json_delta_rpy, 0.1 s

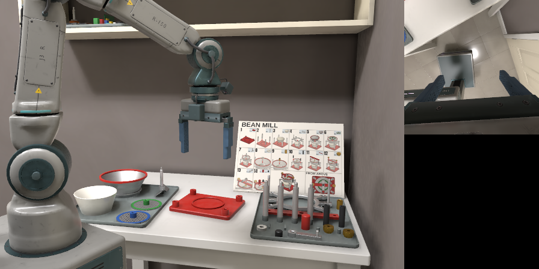R 348 -217 297, 0 0 -100, 0 -100 0, 110. Base. Camera -402 -722 495, 81 56 -17, 56 -83 0

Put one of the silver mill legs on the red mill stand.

{"base": {"forward": 16.4, "left": -0.1, "turn_left": -1.2}}
